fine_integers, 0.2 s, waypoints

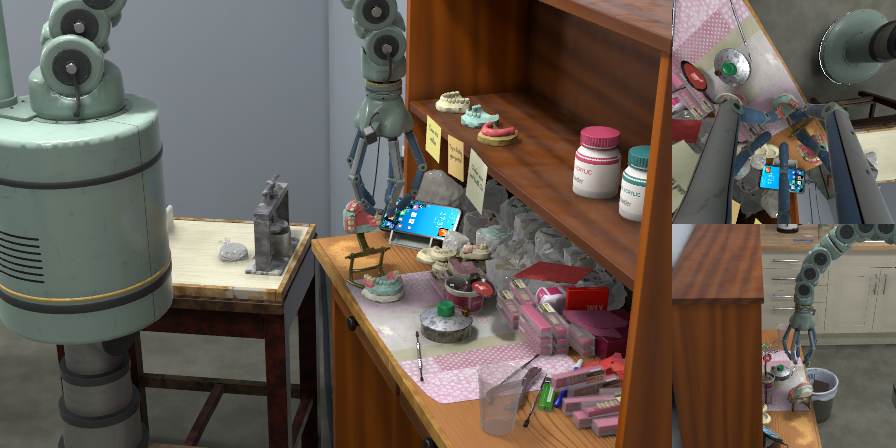R 288 -423 181, 7 1 -100, 67 74 5, 40, tips 0 -26 191, 25 -8 192, 15 21 191, -16 21 192, -25 -8 192. Camera -1164 -1139 835, 80 45 -39, 48 -87 -1
28785,-42317,18073,11020,28796,559,3990,0,-2632,19116,2476,-805,19153,1511,2080,19111,-1553,2138,19191,-2512,-816,19190

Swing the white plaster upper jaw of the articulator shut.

30927,-39988,18573,9747,29599,953,3918,0,-2562,19113,2459,-834,19158,1528,2090,19201,-1565,2141,19187,-2517,-823,19186
